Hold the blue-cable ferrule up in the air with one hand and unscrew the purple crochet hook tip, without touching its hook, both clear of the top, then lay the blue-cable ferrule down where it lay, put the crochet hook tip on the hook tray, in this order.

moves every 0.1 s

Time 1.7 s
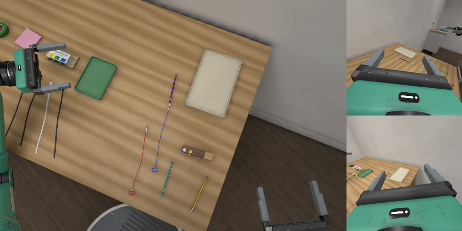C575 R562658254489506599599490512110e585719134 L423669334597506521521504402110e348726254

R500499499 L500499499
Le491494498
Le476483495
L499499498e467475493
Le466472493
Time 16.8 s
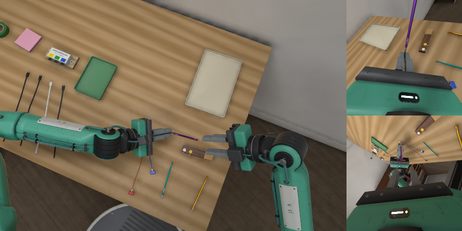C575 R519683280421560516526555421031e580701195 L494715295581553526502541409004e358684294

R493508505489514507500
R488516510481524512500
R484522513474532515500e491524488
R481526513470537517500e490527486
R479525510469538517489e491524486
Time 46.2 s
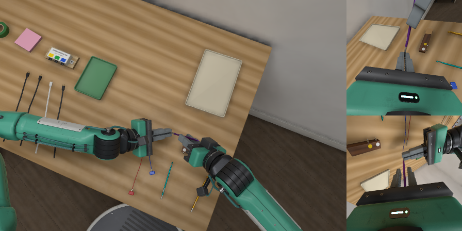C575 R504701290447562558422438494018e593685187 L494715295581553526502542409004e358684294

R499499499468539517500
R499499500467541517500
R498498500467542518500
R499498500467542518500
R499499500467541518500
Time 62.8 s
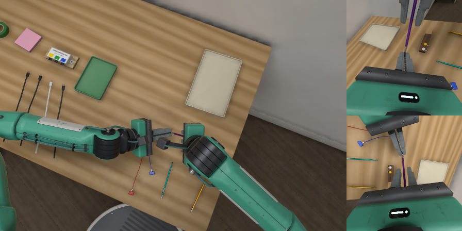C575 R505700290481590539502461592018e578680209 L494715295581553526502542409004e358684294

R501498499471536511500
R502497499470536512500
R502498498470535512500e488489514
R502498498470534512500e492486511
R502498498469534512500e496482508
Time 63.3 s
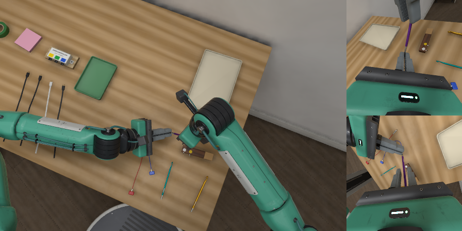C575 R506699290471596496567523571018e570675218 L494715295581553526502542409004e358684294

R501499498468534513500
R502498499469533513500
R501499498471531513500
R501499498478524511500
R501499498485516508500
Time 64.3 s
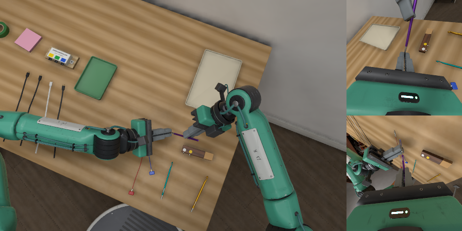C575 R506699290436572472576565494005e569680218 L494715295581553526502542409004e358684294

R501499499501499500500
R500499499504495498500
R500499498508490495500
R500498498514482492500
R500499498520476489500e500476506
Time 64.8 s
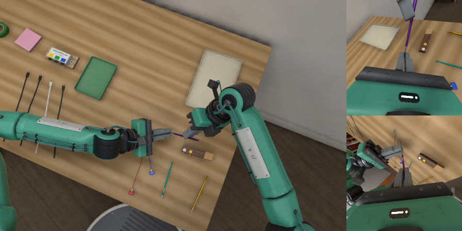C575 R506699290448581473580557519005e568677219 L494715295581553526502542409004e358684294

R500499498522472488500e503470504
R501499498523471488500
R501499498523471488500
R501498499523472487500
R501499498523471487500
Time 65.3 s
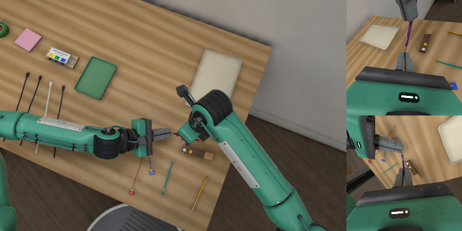C575 R506699290477597490567523571005e571665220 L494715295581553526502542409004e358684294

R500499498523471487500
R500499498523471488500
R501498498523472488500
R501499498523472488500
R501499499524471487500
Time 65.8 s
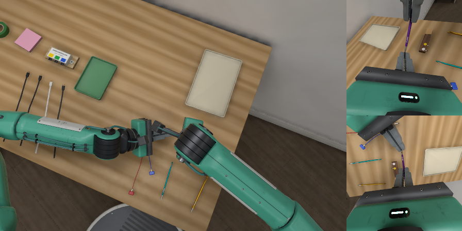C575 R506699289495596526521475595005e578661214 L494715295581553526502542409004e358684294

R501499498523471487500
R501498498523471487500
R501498498523472488500
R500498498521473489500
R501498498517479491500
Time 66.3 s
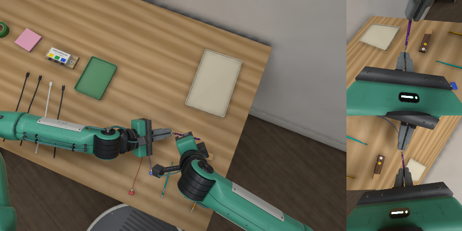C575 R506698289492577563461439569005e587663204 L494715295581553526502542409004e358684294

R501499498512486494500
R500499498506493498500
hold
hold
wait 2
R502497498
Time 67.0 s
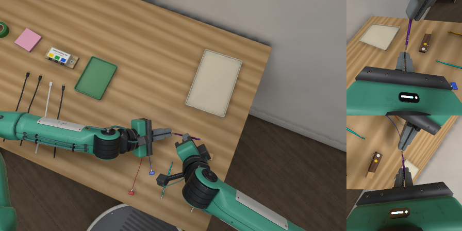C575 R506698289488572568453435560005e590664199 L494715295581553526502542409004e358684294

R504495497
R506492496 L500499499500499500500
R508491496500501501500 L500499500499498501500
R513490501500506505500 L500498502498497501500
R518491508499511511500 L500498504497496502500
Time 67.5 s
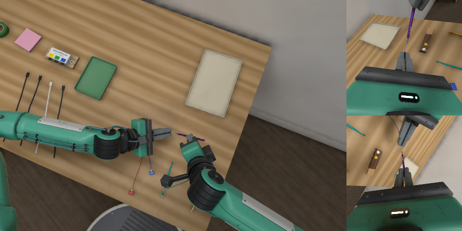C575 R510694288488572569457434562005e592663197 L494715295580554527504540409004e359684294

R519495517499515515500 L500499506495494502500
R518500523499517516500 L500500508494491503500
R517504526499517517500 L500500510492487505500
R516506526500517517500 L500500513489484506500
R515506526500517516500 L500500516486480507500
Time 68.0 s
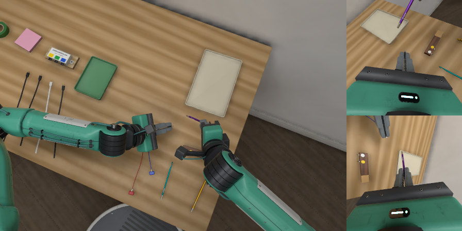C575 R519695299488571570493429570005e591670196 L494715300572562533517530406004e364685297

R514507526499516516500e492513508 L499501517484477508500
R513508527499516517500 L499502518483474510500
R513509526500517517500 L499504518482473510500
R512510526500517518500 L499504517482473510500
R512510526499516517500 L498505516481473511500
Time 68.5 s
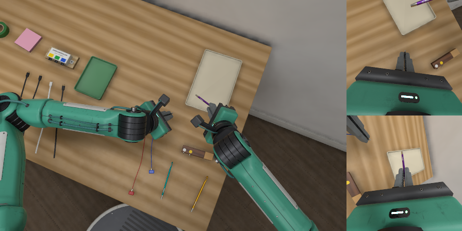C575 R526699314488568572536435567005e587679200 L494717310545582536554507416004e380685302

R511511526499516517500 L498505514481472511500
R511512526499516517500 L498507512482473510500
R510513526500516518500 L498509510483474509500
R509513525500516518500 L498511508484476509500
R509513525499516517500 L498512506485478508500
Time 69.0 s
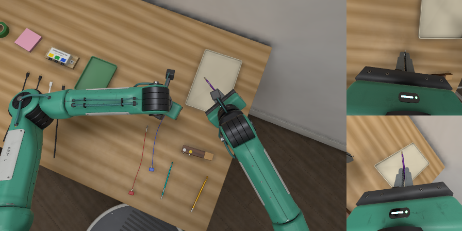C575 R532706328487566574572455553005e579688206 L493722318514597519587497451004e395685304

R508514524499515517500 L499513504487481507500
R507513522499514516500 L499512502490485506500
R506514520499513515500 L499511501493489505500
R505513517500511513500 L499510501496493502500
R503512513500510511500 L500509500498497501500
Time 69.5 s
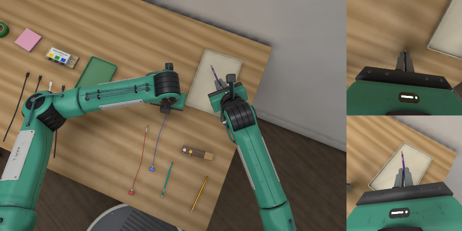C575 R535714341486564576593482532005e570694211 L492729320500600501598500479004e401688304

R502510511500508509500 L500506499
R501509509500507508500 L501504499500500500500
R500509506500506507500 L500503499
R499507503499505506500 L500502499
R501504501500503504500
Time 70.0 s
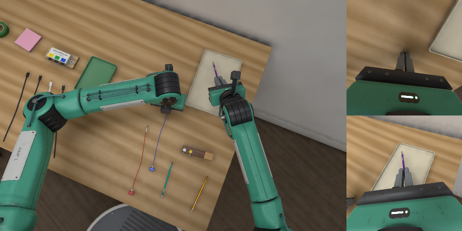C575 R536720347486563577598498519005e565697214 L492732320500600500598500480004e401689304

R500501501500502502500 L500500499500500500510
R500500500 L500500499500500500509
hold
hold
L500500499
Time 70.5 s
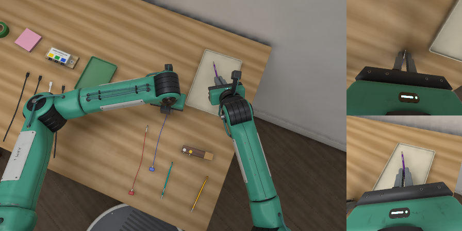C575 R536721347487562577599500517005e564698214 L492732320500600500598499480013e401689303

hold
hold
R499501498 L500490499
R498505497 L500478500502500499500
R498509497 L498462503510500493500
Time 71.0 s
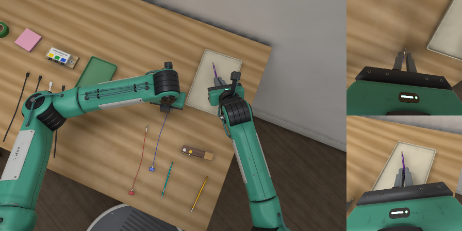C575 R536723347487562577598500517005e564698214 L492726321502600502598498480013e401688304

R498510497 L494451507518500486500
R498510497 L484450512523500481500
R499509498 L477455515524500480500
R500506499 L477468512519500485500
R500502499 L484481508511500492500
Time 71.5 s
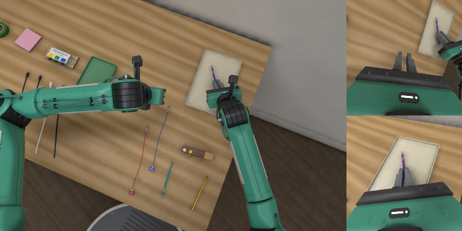C575 R535727346487562577599500517005e563701213 L483705326530588537594478476013e379682303

R501501499 L493492504504500497500
hold
hold
hold
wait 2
R500499498500500500517
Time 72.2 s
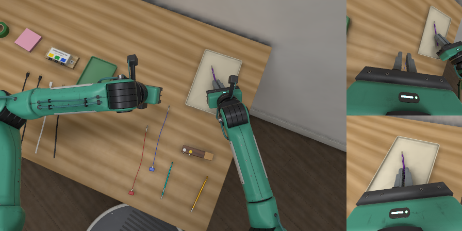C575 R536728347487562577598500517005e563701213 L482704327531587539594477475013e375681302

hold
hold
hold
R500495498
R500488498
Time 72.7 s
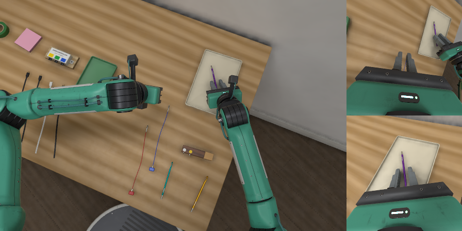C575 R535728346487563577598500517022e563701213 L482704327531587539594477475013e375681302

R501476494
R503465487
R505459478 L500498498
R506459469
R506464464
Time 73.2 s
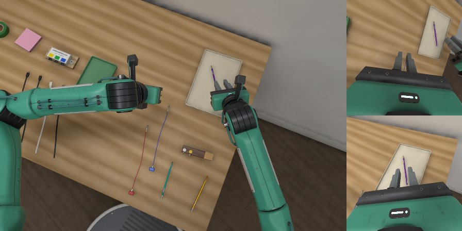C575 R537713340487562577599500517022e572696208 L482704327531587539594477475013e376681302

R506469463
R505477469
R504485478
R502492487
hold
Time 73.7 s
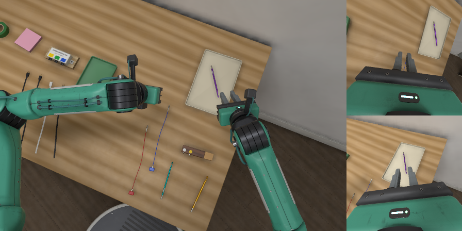C575 R539700325487562577599500517022e580695200 L482704327531587539594477475013e375681302

L500499499
hold
R500499499
hold
hold
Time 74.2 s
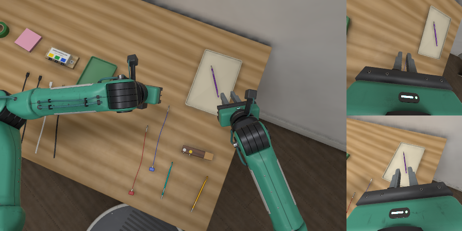C575 R539700324487563577598500517022e580695200 L482704327531587539594477475013e375681302

hold
hold
hold
hold
hold
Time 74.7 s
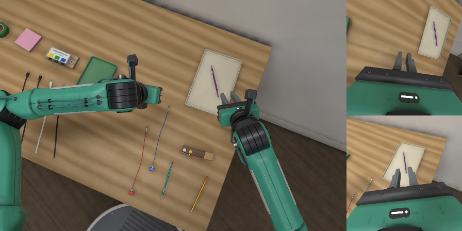C575 R540700324487563577598500517022e580695200 L482704327531587539594477475013e375681302

done
